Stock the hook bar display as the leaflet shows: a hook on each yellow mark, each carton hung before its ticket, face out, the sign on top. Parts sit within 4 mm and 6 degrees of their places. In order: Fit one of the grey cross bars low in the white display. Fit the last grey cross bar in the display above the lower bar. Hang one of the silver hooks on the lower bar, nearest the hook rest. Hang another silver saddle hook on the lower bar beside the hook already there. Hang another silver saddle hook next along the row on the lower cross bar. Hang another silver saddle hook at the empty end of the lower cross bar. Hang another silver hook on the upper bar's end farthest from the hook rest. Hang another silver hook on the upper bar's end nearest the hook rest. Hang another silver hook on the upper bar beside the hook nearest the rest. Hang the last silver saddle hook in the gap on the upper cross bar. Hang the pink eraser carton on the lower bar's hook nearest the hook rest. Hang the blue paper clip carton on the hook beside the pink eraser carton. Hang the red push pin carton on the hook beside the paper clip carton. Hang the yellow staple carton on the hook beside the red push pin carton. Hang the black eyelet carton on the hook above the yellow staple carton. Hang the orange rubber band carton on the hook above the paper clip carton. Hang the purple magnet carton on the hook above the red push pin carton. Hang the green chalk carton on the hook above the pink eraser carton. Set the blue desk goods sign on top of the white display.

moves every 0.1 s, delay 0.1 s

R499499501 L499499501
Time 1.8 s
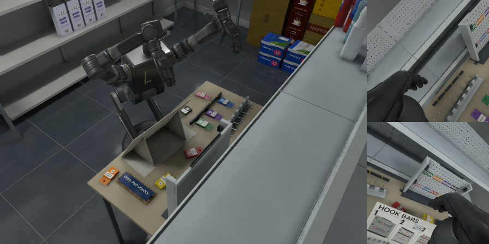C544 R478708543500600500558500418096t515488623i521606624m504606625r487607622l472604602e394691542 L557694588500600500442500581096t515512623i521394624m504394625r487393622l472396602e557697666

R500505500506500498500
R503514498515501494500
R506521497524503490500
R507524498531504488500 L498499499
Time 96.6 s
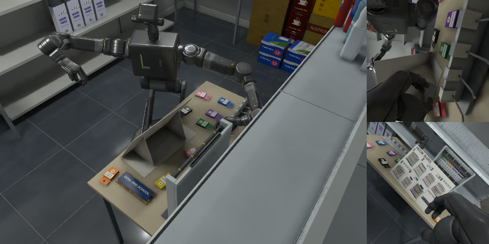C544 R364726560508600497590492458030t515537624i521583625m500583626r491533567l481534561e322712637 L553789524444573462567514427024t518447619i521405626m504410626r491467567l480466560e584738595

L500519501
L500518501
L500516501
L499514501
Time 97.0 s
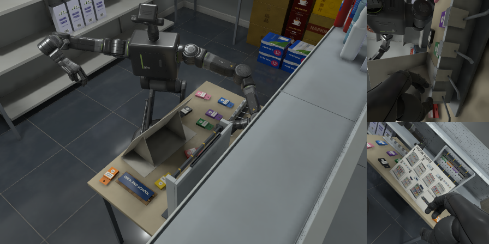C544 R364726560508600497590492458030t515537624i521583625m500583626r491533567l481534561e322712637 L553796524443574463567515427024t518447619i521405626m504410626r491467567l480466560e583741593

L499511501
hold
L500501500
hold
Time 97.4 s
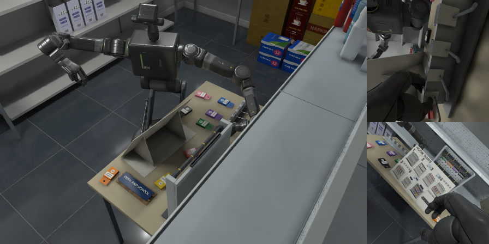C544 R364726560508600497590492458030t515537624i521583625m500583626r491533567l481534561e322712637 L553800524443574463567514427024t518447619i521405626m504410626r491467567l480466560e582742592

hold
Lt502492495i500503500m500507500
Li501510501m499508500
Li501510501m499508500
Lt501492495i500510501m500507500
Lt501489494i500510500m500507500
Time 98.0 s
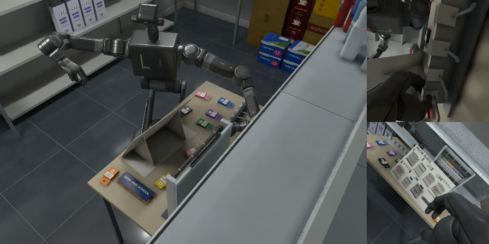C544 R364726560508600497590492458030t515537624i521583625m500583626r491533567l481534561e322712637 L553800524444574463567514427013t519443616i522413627m504417626r491467567l480466560e582742592

Lt501487493i500510500m500507500
Lt501486491i500510499
Lt501485491m500507499
hold
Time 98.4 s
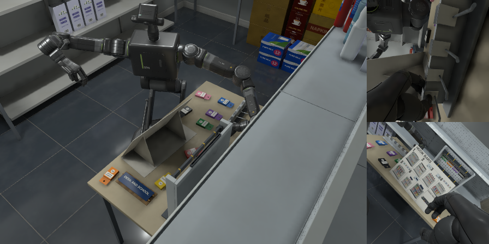C544 R364726560508600497590492458030t515537624i521583625m500583626r491533567l481534561e322712637 L553800524443574463567514427010t519442616i522416627m504418627r491467567l480466560e582742592

Lt501485490
hold
hold
L499487501
L498475501
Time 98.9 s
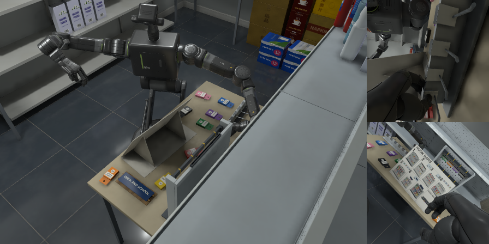C544 R364726560508600497590492458030t515537624i521583625m500583626r491533567l481534561e322712637 L553800524444574463567514427010t519441616i522416626m503418627r491467567l480466560e582742592

L495467500498501498500
L489467499497503497500
L475468495494506493500
L463469492492509490500
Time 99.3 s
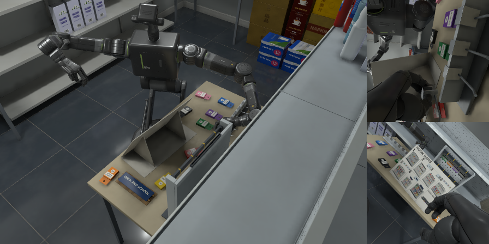C544 R364726560508600497590492458030t515537624i521583625m500583626r491533567l481534561e322712637 L551788523445574462565510425010t519441616i522415626m503418627r491467567l480466560e584739594

L455473490490512488500
L453476489490513488500
L455482489490514488500
L456485489490515489500
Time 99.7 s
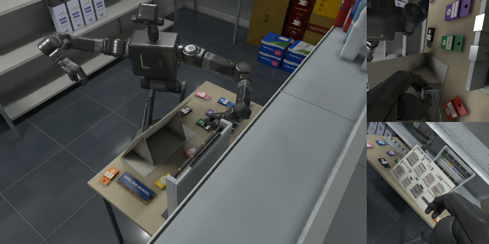C544 R364726560508600497590492458030t515537624i521583625m500583626r491533567l481534561e322712637 L534778519451578460552490415010t519441616i522415626m503418627r491467567l480466560e582736591

L459491490490515489500e483493474
L461495490491516490500e481493474
L465499491492516490500
L468502491492517490500
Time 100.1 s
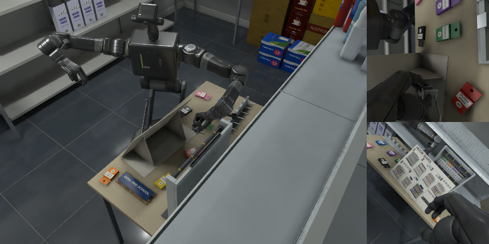C544 R364726560508600497590492458030t515537624i521583625m500583626r491533567l481534561e322711637 L518776515454580460530472409009t519441616i522415626m503418627r491467567l480466560e576733581

L471504491492517490500
L474506491493517491500
L477508491494518492500
L479509491494519492500
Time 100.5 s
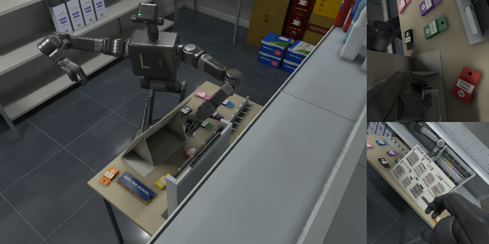C544 R363727560508600497590492458030t515537624i521583625m500583626r491533567l481534561e322711637 L506778511456582463504460408009t519441616i522415626m503418627r491467567l480466560e567733571

L482510492494519492500
L485509492495518492500
L487509492495518492500
L489509492496519492500
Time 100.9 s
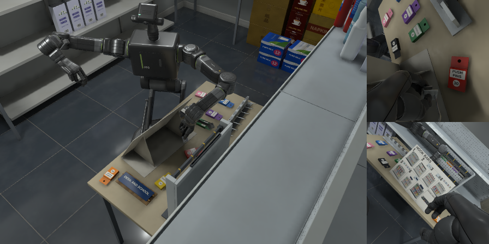C544 R363726560508600497590492458030t515537624i521583625m500583626r491533567l481534561e322711637 L499782507456584469476455414009t519441616i522415626m503418627r491467567l480466560e558732563

L491509492496519492500
L493508492496519492500
L495508492497519492500
L497506492498520493500
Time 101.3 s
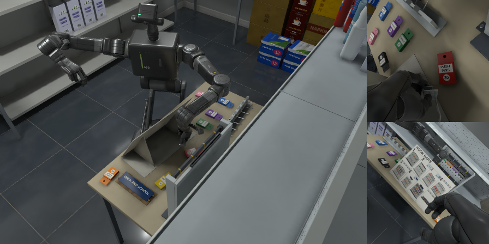C544 R363726560508600497590492458030t515537624i521583625m500583626r491533567l481534561e322711637 L495786504458587476449455426009t519441616i522415626m503418627r491467567l480466560e549732558

L498505492498520493500
L500504492498519493500
L501503492498519493500
L502502492499520492500
